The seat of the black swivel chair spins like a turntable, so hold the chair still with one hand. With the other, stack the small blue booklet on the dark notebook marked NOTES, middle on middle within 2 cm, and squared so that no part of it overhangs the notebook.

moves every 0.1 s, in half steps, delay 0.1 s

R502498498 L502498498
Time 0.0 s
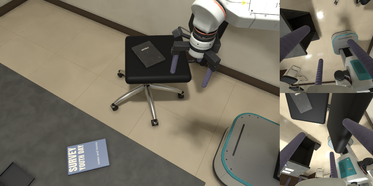C555 R584632491500600500552500585116e670585445 L545639368500600500552500586116e639573339

R521492494500498504500 L496500496
R548484484501494510500 L489500491498502502500
R568478478501494512500 L480502482493504505495
R571476476499494512500 L461504468489506507500
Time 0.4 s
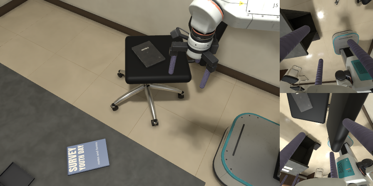C555 R591630489495600500550502587116e678581443 L543640366499600499553502585112e638573339

R554482483499494510500 L438510458485510511495
R527492492 L420514448481512514500
L411514443480514516495
L409512441480514516500
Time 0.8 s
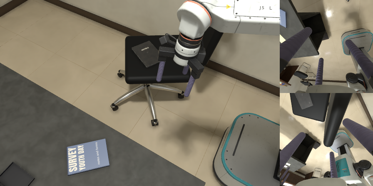C555 R600627486489599500547505588116e693574439 L528642357490599487558516580102e631576341

L409510437478514518495
L411510439480514520500e456520518
L411510441480514520495
L409510441480516520500
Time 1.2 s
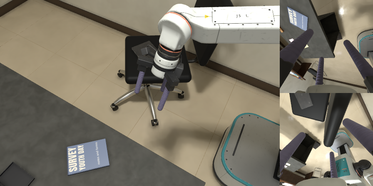C555 R600627486490599500547505588116e693574439 L510645345479595476563532571096e621579343

L407510441480516520495
L409510441482514520500
L411510441482514522495
L411508443484514523500
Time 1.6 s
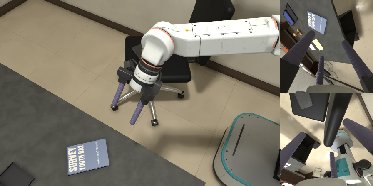C555 R600627486490599500547505588116e693574439 L487648331461585465564552556082e611584343

L413506446484514523495
L413508446484514523500
L413506448486514523495
L414506448486514523500
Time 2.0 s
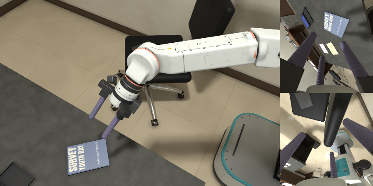C555 R600627486490599500547505588116e693574439 L468650319445574460560568542072e602589342

L420504452486514523497
L430504457488512521500
L445502467492510517500
L464500477495508512500
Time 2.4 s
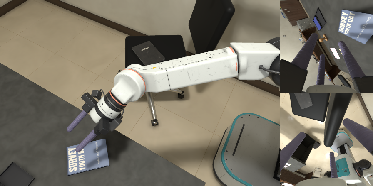C555 R600627486490599500547505588116e693574439 L451652309432561460553579531068e592595340

L481498488497504508500
L494498495
hold
hold
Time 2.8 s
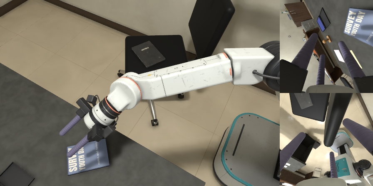C555 R600627486490599500547505588116e693574439 L446652307428558461550582528068e589598339

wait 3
R504498500 L504494500
R504496500
hold
R504498500
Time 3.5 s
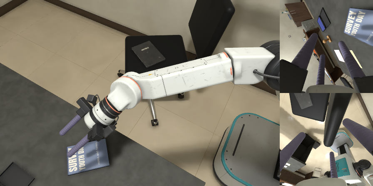C555 R600627486490600500547505588116e693574439 L447652307428557461550582528068e589597339

hold
hold
R502504500e496508504 L502502498e496512504
R502518498e496522504 L502516498e496524504
R502532500e494536503 L502530500e496538502
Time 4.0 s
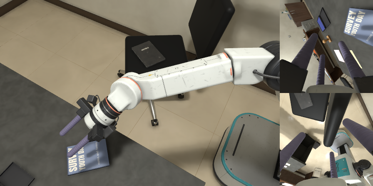C555 R600627486490599500547505588116e693575440 L447652307428557461550582528068e589598339

R502542500e496542504 L502542500e496546504
R502550500e496542504 L502548500e495548506
R502544500e496542502 L502542500e496546504
R504540500e494542501 L502538500e496544502
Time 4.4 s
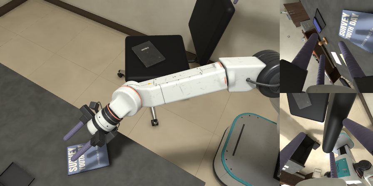C555 R600637486490599500547505588116e694583440 L447662307428558461550582528068e589607340

R504536498e494542503 L504536500e496544500
R502538500e494544503 L504536500e496544500
R502536500e494544503 L502534500e496544500
R502538500e494542503 L502536500e496546500
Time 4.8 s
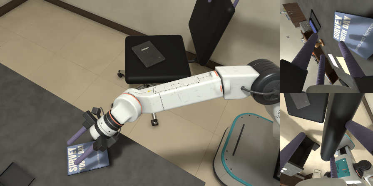C555 R600647486490599500547505588116e694592440 L447672307428557460550582528068e589615340

R502536500e494542503 L502536500e496544500
R502528500e494542503 L502526500e496542498
R502514498e494530503 L502510500e498528498
Re494512501
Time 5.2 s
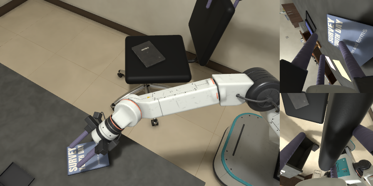C555 R600654486490600500547505588116e693601440 L447680307428558461550582528068e589624340

hold
hold
hold
R502500502500500500486 L502510500
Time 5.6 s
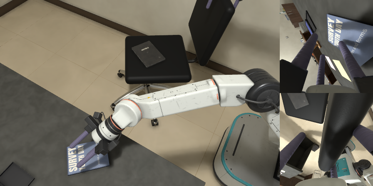C555 R600654486490599500547505588116e693602440 L447679307428557461550582528068e590625339

R502500502500500500465 L502522500
L500528500
R506500501500500502460 L502528502
R508500501500500502481 L511518515
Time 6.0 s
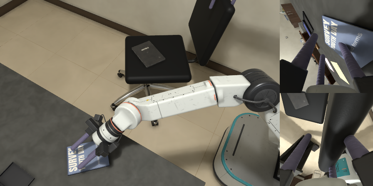C555 R601654486490600500547505588074e693602440 L447685307428558460550582528068e589626341

R506500503 L519508530500498500500
R506500501500500500500 L530508545500494498500
L535508554500494498500
R504500500500500500490 L537508558500494498500
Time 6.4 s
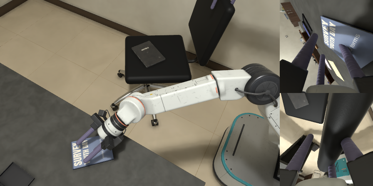C555 R601654486490599500546505588072e694602440 L451685314429557458549582529068e591627347

L539508556500492498500
L539508558500492498500
L537510556500494498500
R506500501 L533510551502496498500
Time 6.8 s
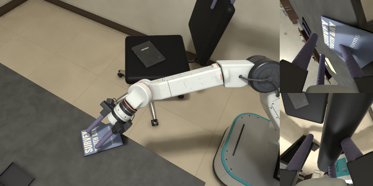C555 R601654486490599499546505589072e694602440 L459685326431556455547583531068e598627358

L528510543502496498500
L518510526e503502506
L509510509500498496500e494492483
R504500498 Le488488473
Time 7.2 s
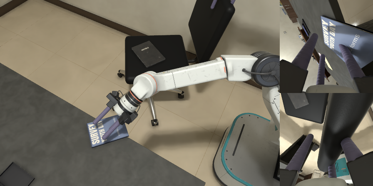C555 R601654487490599499546505589072e694602440 L463685333432556453546583532068e603628363

Le487486469
L504510500502500498500e487488467
Le487488467
Le485488466
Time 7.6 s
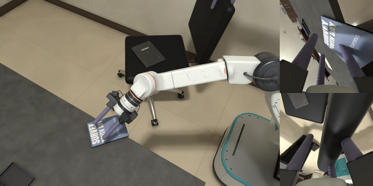C555 R601654486490599499546505589072e694602440 L463685333432556453546583532067e602624357

Le485490464
L504510502e483492462
L508502505500500500496e491490471
L519488512495500506500e510490497
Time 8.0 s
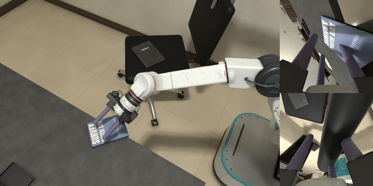C555 R601654486490599499546506589072e694602440 L463685333432556453546583532067e600621350

L534476523491500511487e535492529
R506500501 L551478535486500519500e555496555
L553492533486500521500e550498549
L532500519493500511500e519496512
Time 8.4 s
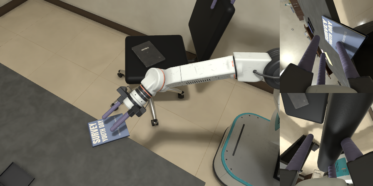C555 R601654486490599499546505589072e694602440 L472682339426544449537590525055e608619355

Le492490479
Le479490464
L500498498500500500500e479492462
Le479492462
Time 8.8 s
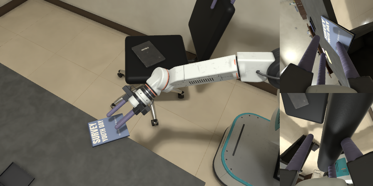C555 R601654487490599499546505589072e694602440 L474682340425541448534591523055e610616354

Le477494462
Le478496460
L502498500500500502491e477498462
L525500514493500509500e495496486
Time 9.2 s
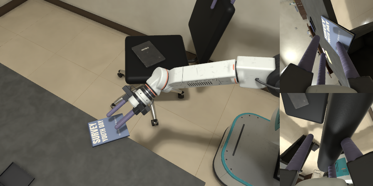C555 R601654487490599499546505589072e694602440 L474682340425541448534591523055e607614345

L555504535486500521484e526500541
L570506547481500526500e546512585
L568510545479500528500e539522582
L549526531481500526500e505532559
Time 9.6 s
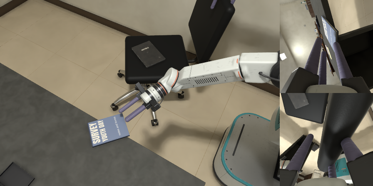C555 R601654487490599499546505589072e694602440 L485683348420523445519597513039e612614351

L525542514484498525500e472542542
L508542503486498521500e459544530
L504532500491500515500e466536523
L502516498495500508500e481522514
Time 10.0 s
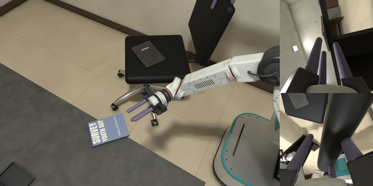C555 R601654487490599499546505589072e694602440 L490691351418504443504600502039e610621360

L502504498e489510507
Le494504501
hold
hold
hold
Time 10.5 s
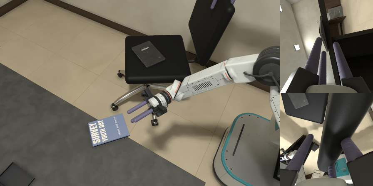C555 R601654487490599499546505589072e694602440 L490693351418500443500600500039e608623362

L489496491e478504482
R504498500 L474496479e466506473
L459498468e462510476
L453498465e462514478
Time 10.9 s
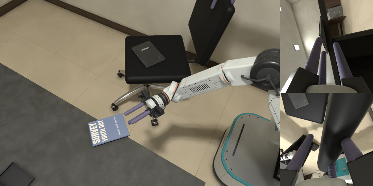C555 R601654487490599499546505589072e694602440 L486693349418500443500600500039e605624359

L459498468e466514481
L470496477500502502486e475510486
L485494489
L496494496500500500500
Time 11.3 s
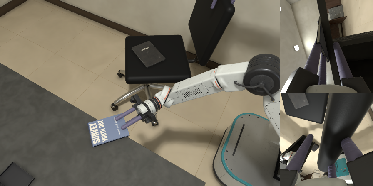C555 R601654487490599499546505589072e694602440 L478693343418500443500600500039e598625355

hold
hold
hold
R504498498500500500500 L502498500500500500475
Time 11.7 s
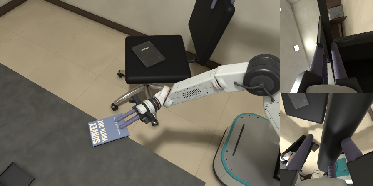C555 R601654487490599499546505589072e694602440 L477693342418500443500600500025e598625354

hold
hold
hold
L502496500
L502488500
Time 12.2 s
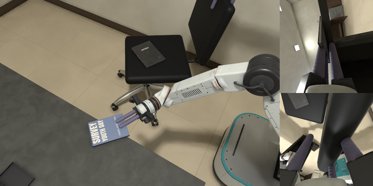C555 R601654487490599499546505589072e694602440 L477692343418499443500600499015e598625354

L502478500
L502470498
L502474498
L502484498
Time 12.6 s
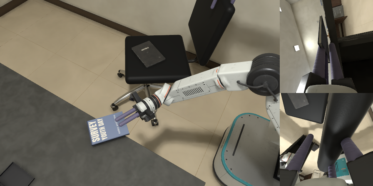C555 R601654487490599499546505589072e694602440 L477688343418500443500600500015e599623353

hold
hold
L509496511
L518494526e505502511
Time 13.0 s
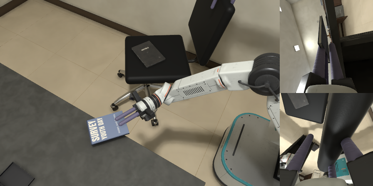C555 R601654487490599499546505589072e694602440 L477687343418500443500600500015e600623353

L532490549e514502519
L540490566500502500500e525502530
L540496584500508500500e527504535
L535504594500512498500e518506526
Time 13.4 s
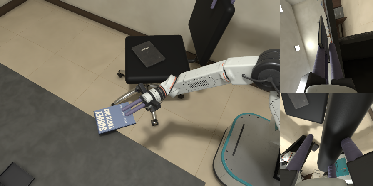C555 R601654487490599499546505589072e694602440 L484686355417500445500600500015e605622357

L527512599498518496500e496504504
L520516604498524496500e490506499
L518520604498526496500e497510510
L520522606498528496500e502512518
